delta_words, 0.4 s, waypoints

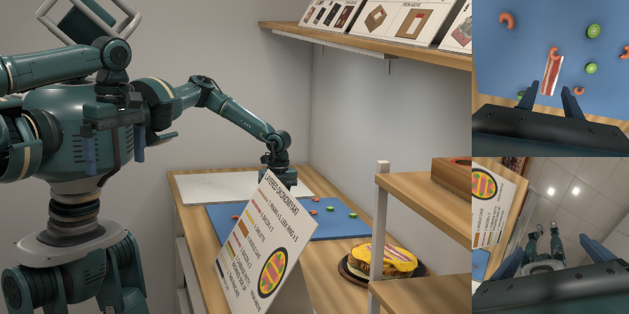R -231 314 1148, 0 100 0, -63 0 -78, 110. L 128 631 1786, 0 100 1, 98 0 19, 45. Base. Camera 711, 0 25 97, 100 0 0

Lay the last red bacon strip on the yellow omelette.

L right 2 down 37 near 1 B500500500
